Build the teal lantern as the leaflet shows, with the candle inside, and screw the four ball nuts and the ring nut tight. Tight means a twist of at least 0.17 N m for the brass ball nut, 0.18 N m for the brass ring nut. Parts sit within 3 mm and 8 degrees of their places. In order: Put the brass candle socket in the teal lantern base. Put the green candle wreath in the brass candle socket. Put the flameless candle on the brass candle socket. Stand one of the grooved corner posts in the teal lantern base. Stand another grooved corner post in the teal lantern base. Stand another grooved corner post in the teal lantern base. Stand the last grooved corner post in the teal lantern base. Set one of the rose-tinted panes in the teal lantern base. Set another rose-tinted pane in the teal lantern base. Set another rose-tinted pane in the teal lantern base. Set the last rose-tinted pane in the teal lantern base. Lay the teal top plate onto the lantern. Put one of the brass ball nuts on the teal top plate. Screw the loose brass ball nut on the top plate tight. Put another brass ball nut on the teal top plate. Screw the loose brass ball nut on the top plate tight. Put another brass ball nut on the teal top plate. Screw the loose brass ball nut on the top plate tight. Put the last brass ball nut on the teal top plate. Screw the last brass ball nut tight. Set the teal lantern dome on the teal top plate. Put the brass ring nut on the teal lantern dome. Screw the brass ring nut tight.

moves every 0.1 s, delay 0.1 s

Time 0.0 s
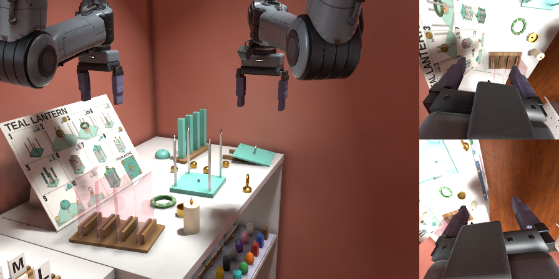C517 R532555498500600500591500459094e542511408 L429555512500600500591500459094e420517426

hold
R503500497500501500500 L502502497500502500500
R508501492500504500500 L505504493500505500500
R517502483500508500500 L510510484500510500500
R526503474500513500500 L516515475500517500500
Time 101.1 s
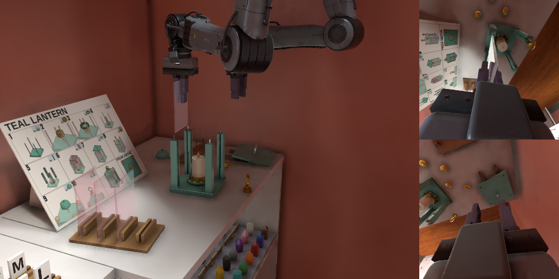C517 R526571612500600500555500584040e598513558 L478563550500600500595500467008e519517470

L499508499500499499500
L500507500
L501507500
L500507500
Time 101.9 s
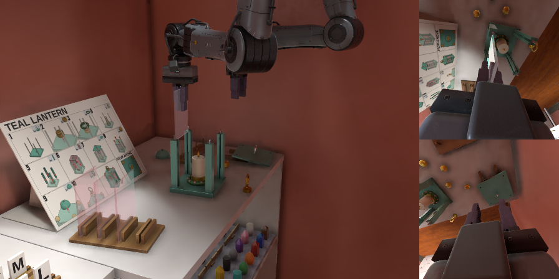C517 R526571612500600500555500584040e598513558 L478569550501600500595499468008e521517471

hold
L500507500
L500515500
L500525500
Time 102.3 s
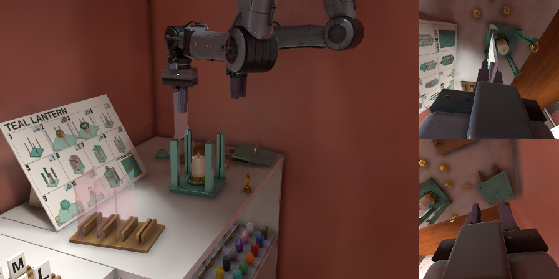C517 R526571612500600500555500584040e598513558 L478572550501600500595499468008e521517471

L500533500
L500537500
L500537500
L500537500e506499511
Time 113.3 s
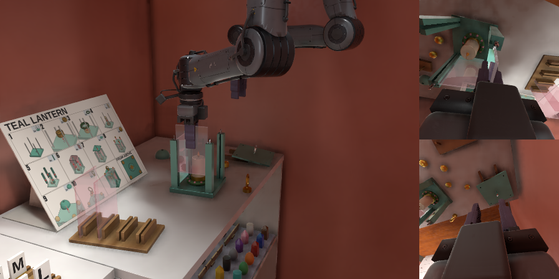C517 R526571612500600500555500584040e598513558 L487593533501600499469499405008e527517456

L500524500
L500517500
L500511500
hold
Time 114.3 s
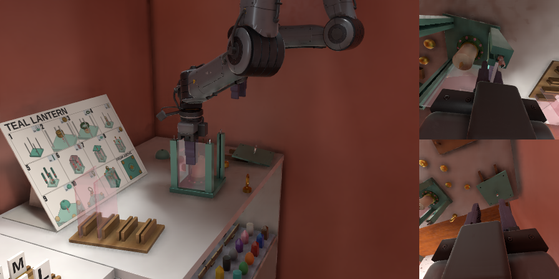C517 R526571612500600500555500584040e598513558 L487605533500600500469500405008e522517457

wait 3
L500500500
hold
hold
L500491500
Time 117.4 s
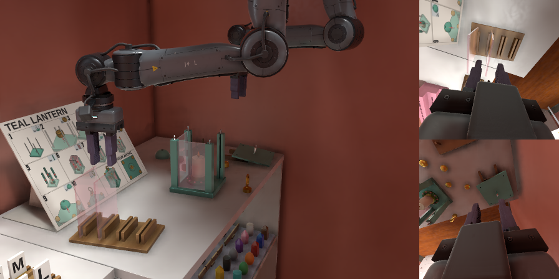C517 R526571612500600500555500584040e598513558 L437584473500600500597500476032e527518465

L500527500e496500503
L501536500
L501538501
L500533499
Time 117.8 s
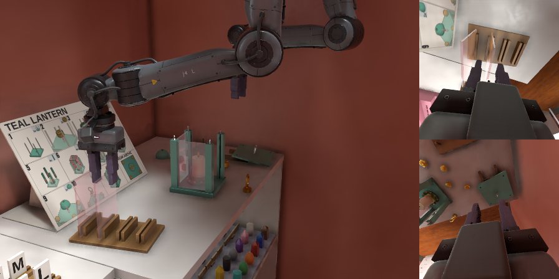C517 R526571612500600500555500584040e598513558 L438595474500600500597500476032e525518466

L500524499
L500515500500500501468
L500507500
L500503500500500500500
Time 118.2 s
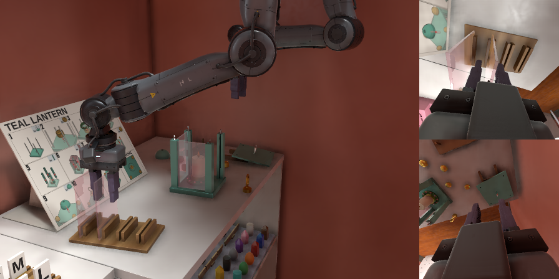C517 R526571612500600500555500584040e598513558 L437606473500600500597500476032e521518466

hold
hold
hold
hold
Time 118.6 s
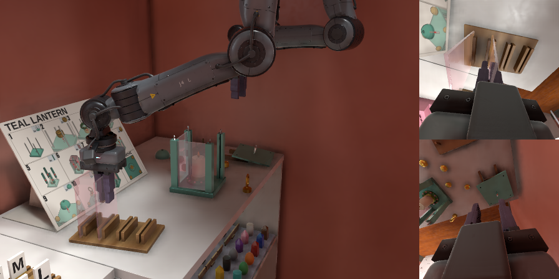C517 R526571612500600500555500584040e598513558 L437607473500600500597500476008e521518466

hold
L500492500
L500482500
L500468500
L500455500
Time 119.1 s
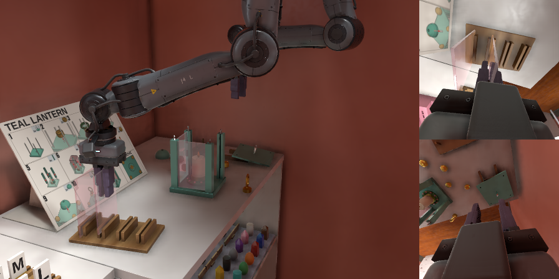C517 R526571612500600500555500584040e598513558 L438601473500600500597500476008e523518466

L500447500
L500443501
L501443502
L503446505500502499500
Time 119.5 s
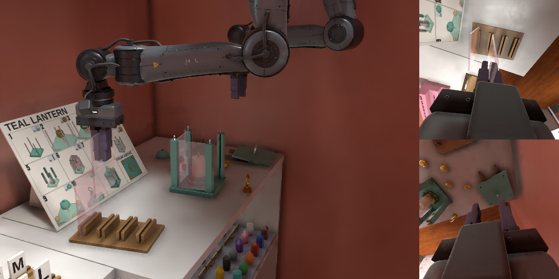C517 R526571612500600500555500584040e598513558 L438577474499600500597501476008e528518465

L513460519500511499500e506499496
L523477534500519500500e514499495
L531490543500524500500
L533497547500527499500
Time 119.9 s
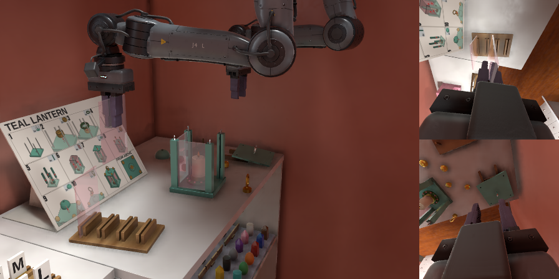C517 R526571612500600500555500584040e598513558 L443562482499600500592501461008e532517464

L533499548500527499500
L533500549501527500500
L533500548501527500500
L533500548500527499500
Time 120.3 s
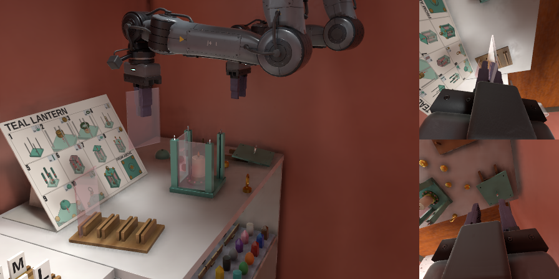C517 R526571612500600500555500584040e598513559 L459562506499600500565500424008e538517462

L533500548500527499500
L533500549501527500500
L534499549501527500500
L533499549500527499500
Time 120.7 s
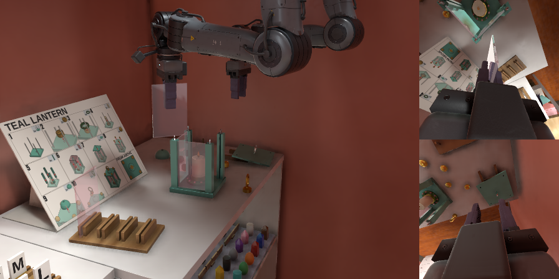C517 R526571612500600500555500584040e598513559 L474561527499600500529500404008e536517462

L533500549500527499500
L533500549501527500500
L532499546501526500500
L528500541500523499500
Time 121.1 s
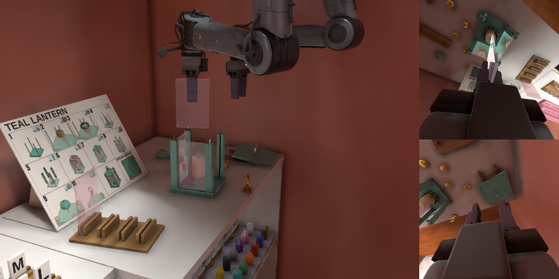C517 R526571612500600500555500584040e598513559 L489561548499600500487500401008e532517469

L518503527500515499500
L508506512501507500500
L503505503
hold
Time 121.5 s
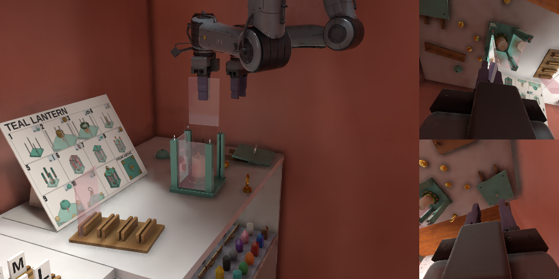C517 R526571612500600500555500584040e598513559 L496563558500600500468500405008e529517477

hold
hold
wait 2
L499504500
L499507500499501499500
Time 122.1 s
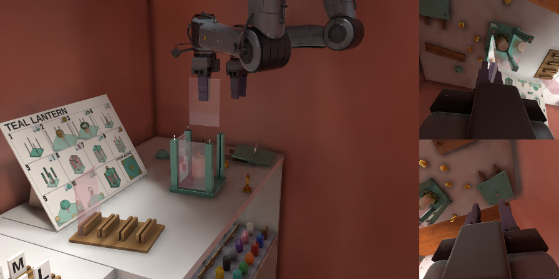C517 R526571612500600500555500584040e598513558 L496563559500600500469500405008e529517476

L500508500
L500507501
L500507500
L500507500
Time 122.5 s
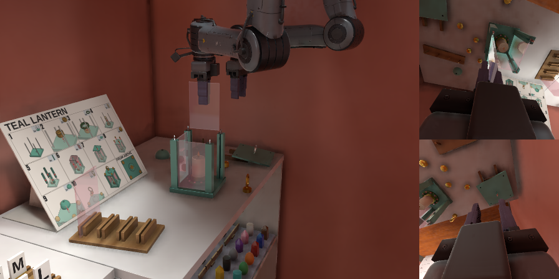C517 R526571612500600500555500584040e598513558 L496566559501600499468500405008e528517477

L500507500
L500506500
L500503500
L500501500
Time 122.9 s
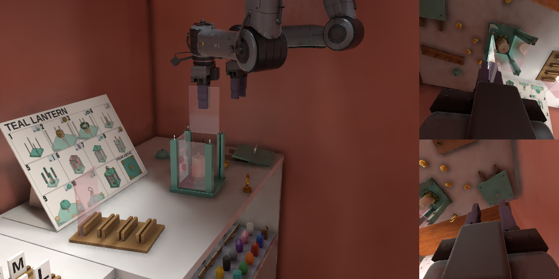C517 R526571612500600500555500584040e598513558 L495569559501600499468500405008e527517476

hold
hold
L500507500
L500515500
L500525500
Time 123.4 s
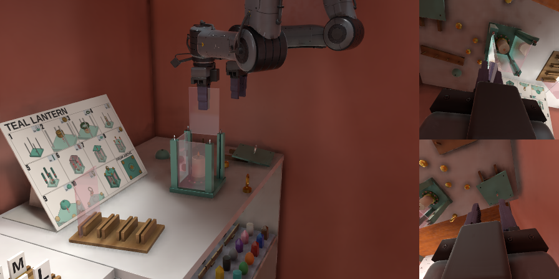C517 R526571612500600500555500584040e598513558 L495570559501600500468500405008e527517476

L500532500
L499536499
L500537500
L500537500e489499501
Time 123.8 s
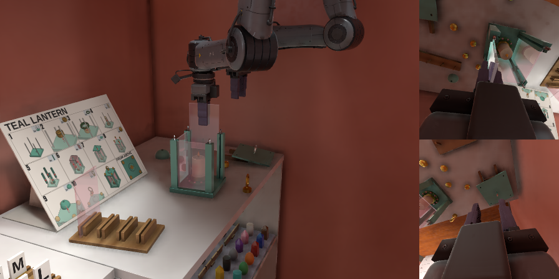C517 R526571612500600500555500584040e598513558 L495585559501600499468499405008e521517475

L500536500
L500531500
L499524501
L500516500
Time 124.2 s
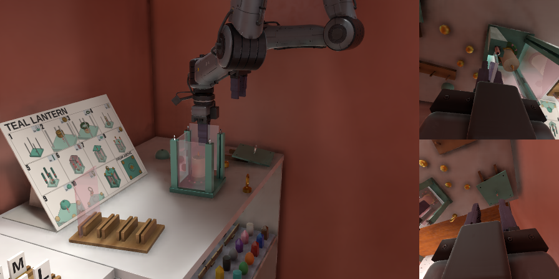C517 R526571612500600500555500584040e598513559 L495601559501600499468500405008e516516477

L500510500
L500505500
hold
hold
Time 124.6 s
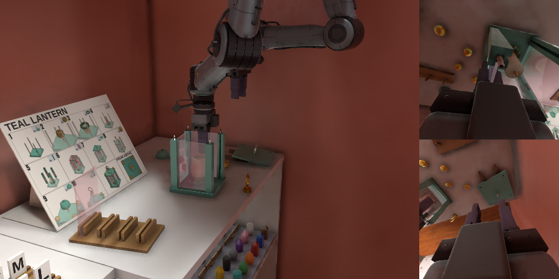C517 R526571612500600500555500584040e598513558 L496605559500600499468500405008e514516478

L500502500500500500516
hold
hold
hold
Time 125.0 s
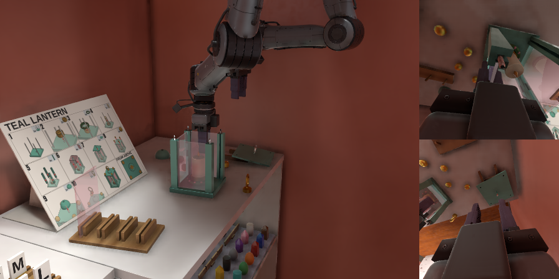C517 R526572612500600500555500584040e598513558 L496605559500600499468499405008e514516478

L500500500
hold
hold
hold
L500492500
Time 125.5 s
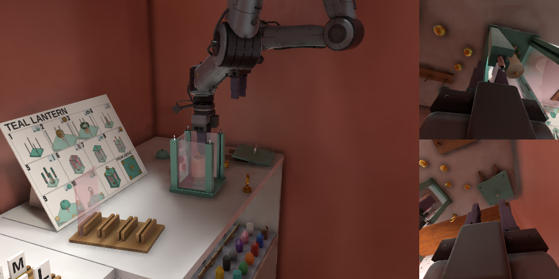C517 R526571612500600500555500584040e598513558 L495606559500600499468500405024e514516479

L500482500
L500468500
L499456500500500500508
L497449497500498500500
